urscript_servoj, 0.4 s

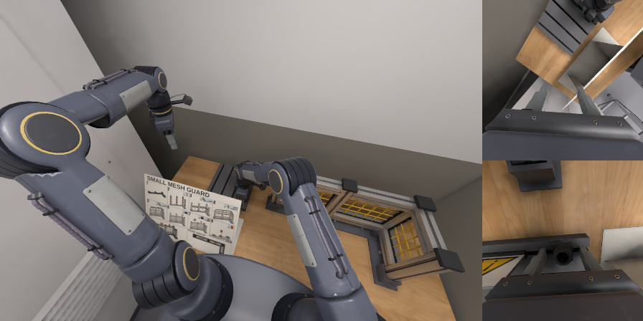R joints -39 83 -8 65 -12 46 136, 476 147 47, 0 0 -100, -100 -1 0, 65. L joints 32 14 19 81 -24 82 -67, 434 415 400, 0 0 -100, -83 -56 0, 60. Torso joints 576. Base. Camera 48 26 837, 63 20 -75, 31 -95 0
servoj([-0.6834, 1.4441, -0.1320, 1.1270, -0.2015, 0.7954, 2.3701]) # right
rq_move(104) # right
servoj([0.5604, 0.2420, 0.3310, 1.4139, -0.4205, 1.4243, -1.1732]) # left
rq_move(116) # left
set_torso([0.576])
set_base([0.000, 0.000, 0.0000])

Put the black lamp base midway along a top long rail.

servoj([-0.6834, 1.4467, -0.1323, 1.1234, -0.2011, 0.7958, 2.3700]) # right
rq_move(197) # right
